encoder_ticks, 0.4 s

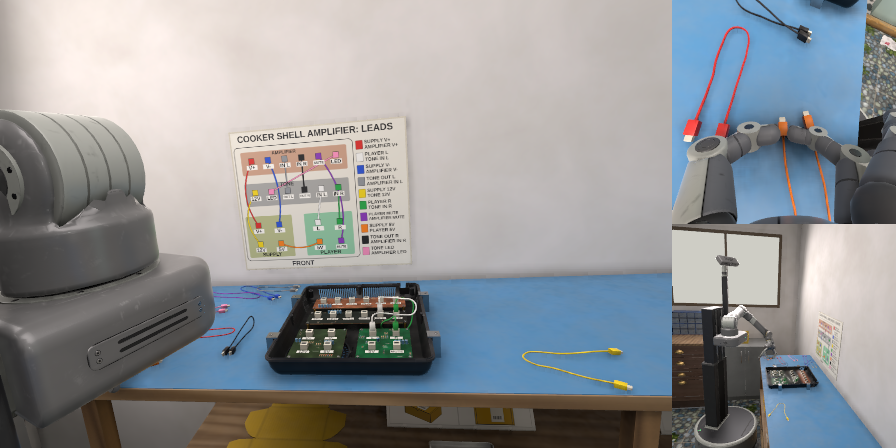R joints -104 79 -45 91 -140 -66 38, 330 369 9, 32 -59 -75, -80 -59 12, 7, tips 0 -17 158, 30 124 157, 0 14 160, -30 125 157. Torso joints 889. Base. Camera -128 -424 437, 85 50 -19, 49 -87 -8
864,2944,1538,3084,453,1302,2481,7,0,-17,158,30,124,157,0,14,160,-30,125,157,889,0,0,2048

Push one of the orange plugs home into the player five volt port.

865,2945,1538,3083,453,1301,2481,0,0,-13,156,30,120,161,0,6,156,-30,120,161,889,0,0,2048
